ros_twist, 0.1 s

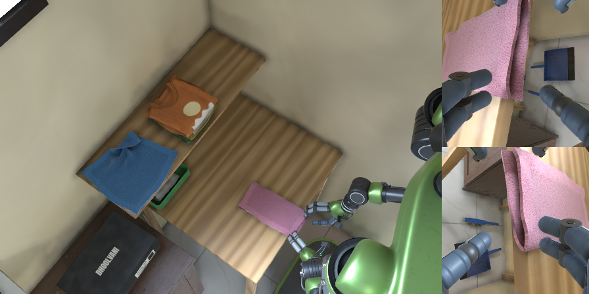R 254 -82 817, 64 52 -57, 66 2 75, 45, tips 0 -32 146, 12 30 147, -12 30 147. L 253 22 816, 69 -45 -57, -68 -10 -73, 45, tips 0 32 146, 12 -30 147, -12 -30 146. Base. Camera 183 499 2493, 28 -34 -90, -81 -58 -4

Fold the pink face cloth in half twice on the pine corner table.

right_twist: {linear: {x: 0.005, y: 0.006, z: -0.020}, angular: {x: 0.03, y: -0.02, z: 0.00}}
right_gripper: {position: 0.045}
right_thumb: {thumb_x: 0.000, thumb_y: 0.000, thumb_z: 0.000}
right_index: {index_x: 0.000, index_y: 0.000, index_z: 0.000}
right_middle: {middle_x: 0.000, middle_y: 0.000, middle_z: 0.000}
left_twist: {linear: {x: 0.002, y: -0.010, z: -0.022}, angular: {x: 0.03, y: -0.08, z: -0.23}}
left_gripper: {position: 0.045}
left_thumb: {thumb_x: 0.000, thumb_y: 0.000, thumb_z: 0.000}
left_index: {index_x: 0.000, index_y: 0.000, index_z: 0.000}
left_middle: {middle_x: 0.000, middle_y: 0.000, middle_z: 0.000}
cmd_vel: {linear: {x: 0.000, y: 0.000}, angular: {z: 0.00}}
